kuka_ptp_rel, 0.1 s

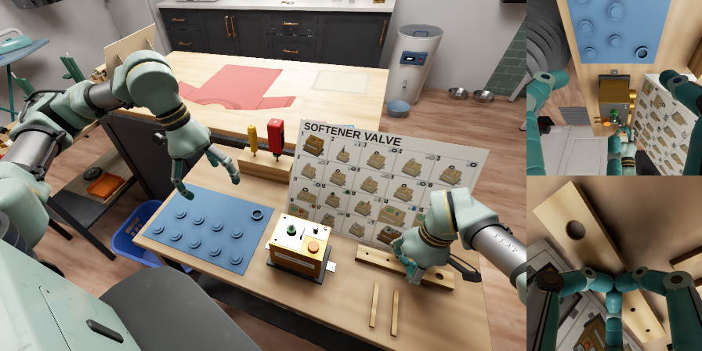R joints 81 27 -103 71 -117 84 64, 583 -192 15, 0 0 -100, -73 68 0, 4, tips 0 -10 132, 9 5 132, -9 5 132. L joints 77 65 -60 130 -117 111 76, 384 247 237, 8 -27 -96, 68 72 -14, 109, tips 0 63 147, 54 -31 147, -55 -31 147. Torso joints 447. Base. Camera 178 -125 651, 49 49 -72, 64 -76 -8

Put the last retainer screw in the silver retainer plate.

R: PTP_REL {A1 1.09, A2 0.08, A3 0.12, A4 2.22, A5 -0.36, A6 1.24, A7 2.49}
R: GRIP(0.0)
L: PTP_REL {A1 -0.01, A2 0.05, A3 0.03, A4 0.06, A5 0.02, A6 -0.02, A7 0.01}
L: GRIP(109.8)
